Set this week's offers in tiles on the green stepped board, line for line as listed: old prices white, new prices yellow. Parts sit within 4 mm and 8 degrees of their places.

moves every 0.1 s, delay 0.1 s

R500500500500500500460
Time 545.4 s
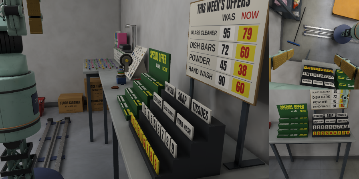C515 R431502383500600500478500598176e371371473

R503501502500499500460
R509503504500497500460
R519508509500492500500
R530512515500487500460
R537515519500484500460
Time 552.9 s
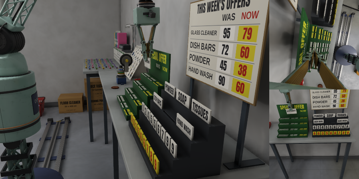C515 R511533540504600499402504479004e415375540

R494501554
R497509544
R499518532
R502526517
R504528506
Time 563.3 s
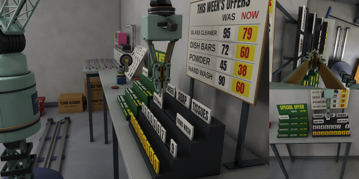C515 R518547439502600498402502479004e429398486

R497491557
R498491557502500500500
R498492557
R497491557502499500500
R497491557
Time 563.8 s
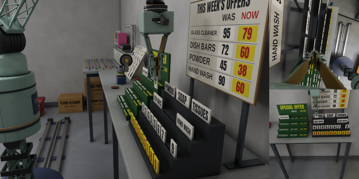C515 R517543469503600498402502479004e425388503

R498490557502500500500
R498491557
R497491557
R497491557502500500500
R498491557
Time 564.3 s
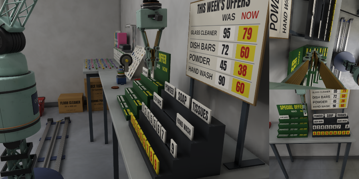C515 R515538499504600499402503479004e421381519

R498492557
R499495556
R499498553
R500506543
R502516531
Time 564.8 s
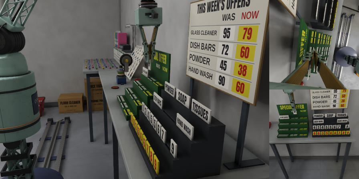C515 R514534528504600499402504479004e417377534

R504526517
R504528506
R503523500502500499500
R502514499
R501506500
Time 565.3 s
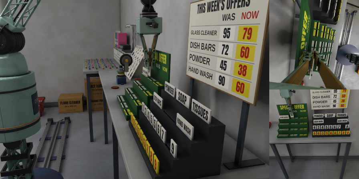C515 R515546537503600501402503479004e425382538

hold
hold
hold
hold
R500502500500499500500
R500503500
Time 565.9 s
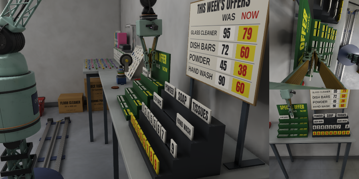C515 R515547537504600501402504479004e425383538

R500505500
R500505500
R500505500
R500505500
R501505500
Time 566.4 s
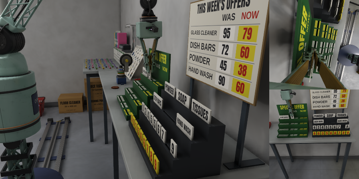C515 R515550537504600501402504478004e426384538

R501505500
R501505500
R500503500
R500502500
hold
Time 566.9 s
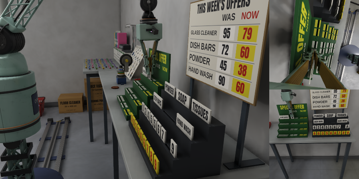C515 R515552537504600501402504478004e428385538

hold
R500500500500500500510
R500500500500500500507
hold
hold
hold
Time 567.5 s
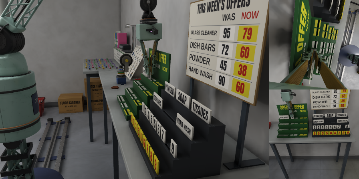C515 R515552537504600501402504478013e428385538

hold
R500497500
R500491500
R499481500
R497473500
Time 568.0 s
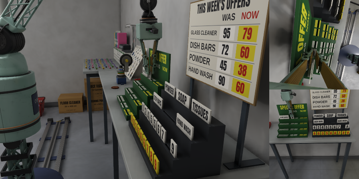C515 R515550537504600501402504478013e427384538

R496472495
R496480487
R497491473500500501500
R497501460
R498508450500500501500
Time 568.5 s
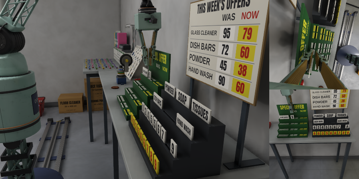C515 R514539531504600501402505478013e420379535

R498512446500500501500
R499514446499500501500
R499513445
R499512446498500501500
R498513446
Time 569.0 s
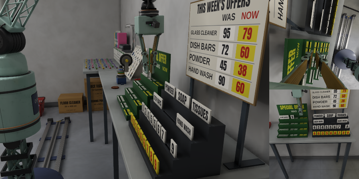C515 R513545504503600502402503478013e423383520

R499514446
R499513445498501500500
R499513445498501501507
R499514446
R499514446
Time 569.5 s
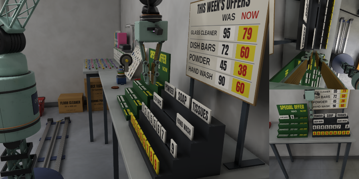C515 R512552475501600501402501479013e427390504

R499513445498500500500
R499515447
R499516451
R499518459
R499519469
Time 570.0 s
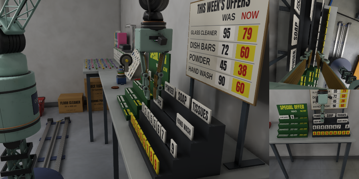C515 R512559447500600502402500479020e431399487

R500518481
R500514492
R500508499
R501503501
hold
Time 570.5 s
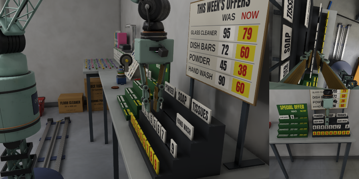C515 R511567438500600501402500479020e434405480

R500500500
hold
R500503500
R501508501
R501513500
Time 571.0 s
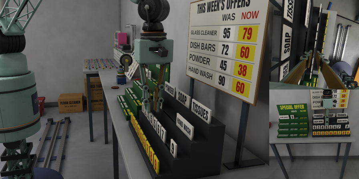C515 R511568438500600500402500479020e434405480

R500515500
R500513500
R500509500
R500504500
R500501500
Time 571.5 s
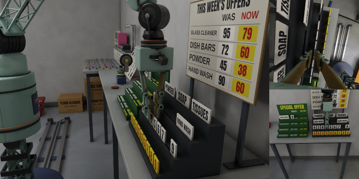C515 R512574438500600500402500479020e436408479

R500500500500500500480
hold
R500500500
hold
hold
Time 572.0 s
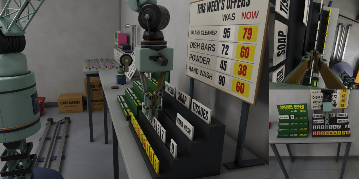C515 R512574438500600500402500479004e436408479

hold
R500499500
R500494500
R500486500
R500473500
R500464501
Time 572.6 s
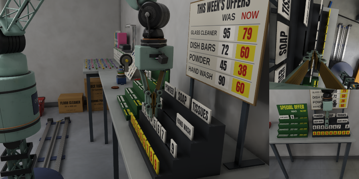C515 R512571438500600500402500479004e435407480

R500461508
R501465518
R502472533
R502477545
R503482553500500500500
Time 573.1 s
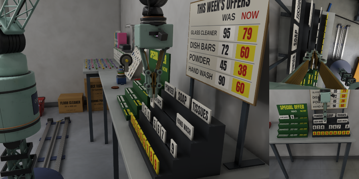C515 R512553445501600500402501479004e428396488

R503485555501500500500
R502486554
R502486554502500500500
R502486555
R503486555502499499500
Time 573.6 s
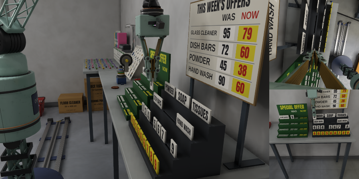C515 R513545473502600498402501479004e425387505

R503487555
R503486555
R503486555502500500500
R503487554
R503490553
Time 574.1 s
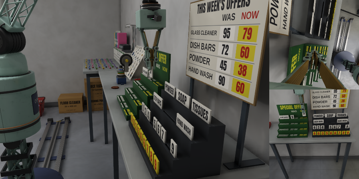C515 R514538502503600499402503478004e420380521

R504495550502500500500
R504505540
R504514527
R505524514
R504528505
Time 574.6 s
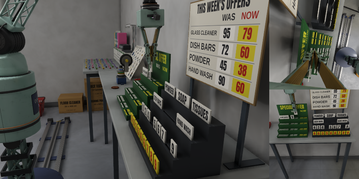C515 R516539526503600499402503479004e423381533

R503523500
R502514499501500499500
R501505500
hold
hold
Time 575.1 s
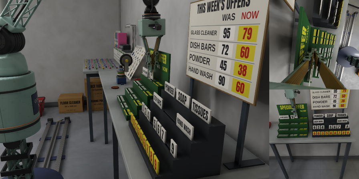C515 R518547526503600501402504479004e427384532

hold
R500501500
R500502500
R500503499
R500504499
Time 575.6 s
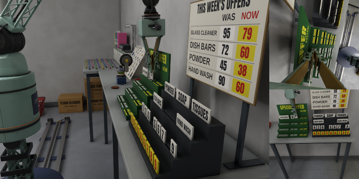C515 R517547527504600501402504479004e427384532

R500504500
R500505500
R500505500
R500505500
R500505500
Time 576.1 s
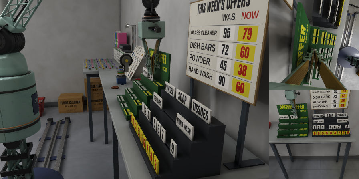C515 R517550526504600501402504479004e428385532

R500505500
R500505500
R500503500
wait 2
R500501500500500500510
R500501500500500500507
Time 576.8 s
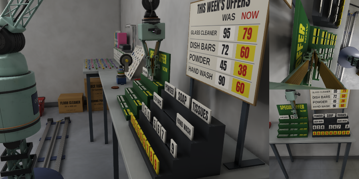C515 R517552526504600501402504479004e429386532

hold
hold
hold
hold
R500497500
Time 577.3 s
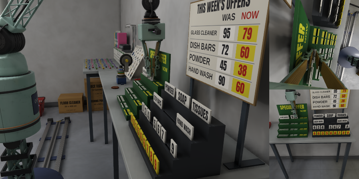C515 R517552526504600501402504479013e429386532

R500491500
R499481500
R497472500
R496472495
R495480486
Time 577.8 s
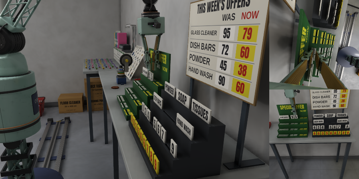C515 R517543526504600500402504479013e425383532

R495493472
R495503458
R495510449
R496515446
R495515446
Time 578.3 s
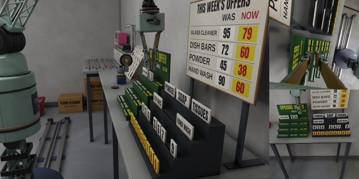C515 R514542507504600501402504478013e422381524

R495516445499500501500
R495516445
R496516445
R496515446
R496516445498501501500
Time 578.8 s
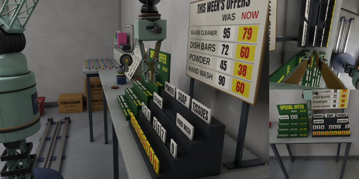C515 R512550479502600502402503478013e426387507

R496516445
R496516445
R496515445497500500500
R495516445
R496516446498500500507
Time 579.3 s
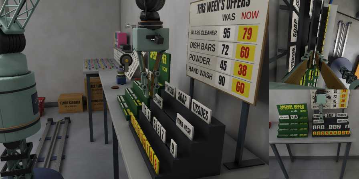C515 R509559447501600502402501479013e429398486

R496516445
R496516445498500500500
R496516445
R496517447
R497518450
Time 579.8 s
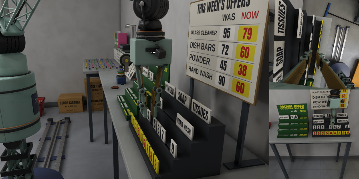C515 R507567421500600502402500479020e431407472

R497520458
R498521469
R499519481
R500515492
R500508498498500500500
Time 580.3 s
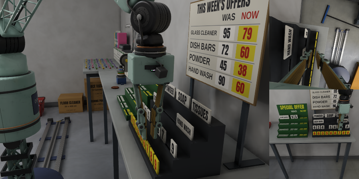C515 R506577404500600502402500479020e432418459

R500503501
hold
hold
hold
R500505500
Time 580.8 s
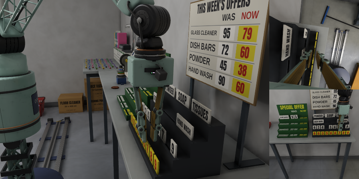C515 R506578404500600500402500479020e433419459

R500511500
R500515500
R500515500
R500510500
R500507500
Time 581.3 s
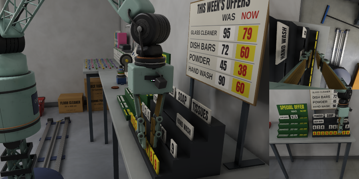C515 R506584404500600500402500479020e435422458

hold
hold
hold
R500500500500500500480
hold
hold
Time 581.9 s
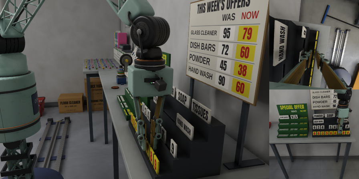C515 R506585404500600500402500479019e435423457

hold
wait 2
R500499500
R500494500
R500486500
R500473500
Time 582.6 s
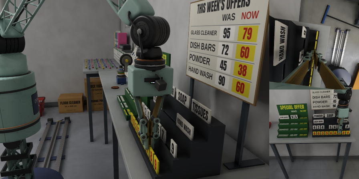C515 R506585404500600500402500479004e435423458

R501463501
R501460507
R502465516
R503471531
R506474544
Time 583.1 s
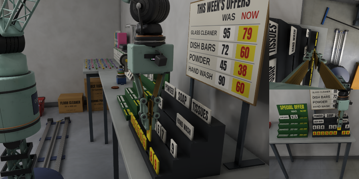C515 R506568407501600500402501479004e430412463

R507479551500500500500
R506482553
R506483553
R507483553
R507484553503500500500
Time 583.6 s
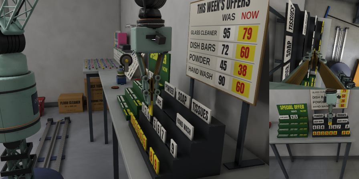C515 R509556432502600498402501479004e428399481

R507484553
R506483553
R507483553502500500500
R506484553
R507484553
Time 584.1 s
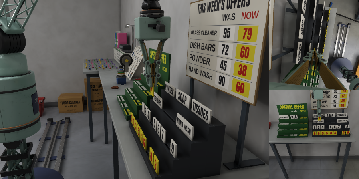C515 R513547463503600499402502479004e425388501

R507484554502499500500
R507483554
R506483553502500499500
R507484552
R507488551
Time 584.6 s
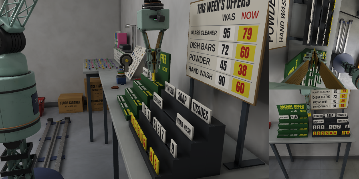C515 R516539488503600499402503479004e422383513

R508494547
R507504537
R506513526
R505523513
R504527504
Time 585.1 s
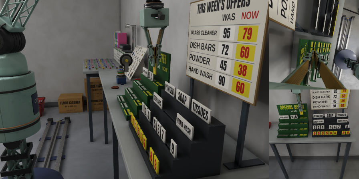C515 R519538510503600500402503479004e423382524

R503522500
R502513499
R501505500
hold
hold
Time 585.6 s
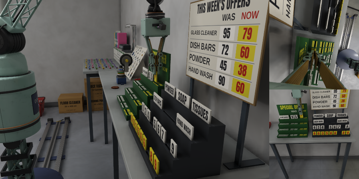C515 R521547511504600501402504479004e429386524

hold
hold
R500501500
R499502500
R500504500
R500505500
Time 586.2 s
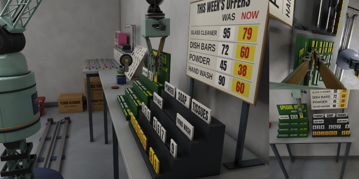C515 R521547511504600501402504479004e429386524

R500505500
R500505500
R500505500
R500505500
R500505500
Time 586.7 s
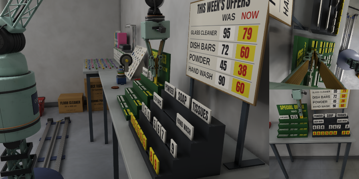C515 R521550511504600501402504479004e430388524

R500504500
R500503500
R500501500
hold
hold
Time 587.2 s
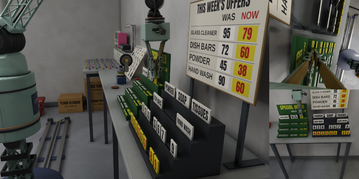C515 R521552511504600501402504479004e431388523

R500501500500500500510
R500501500500500500507
hold
R500500500
R500498500
R500494500
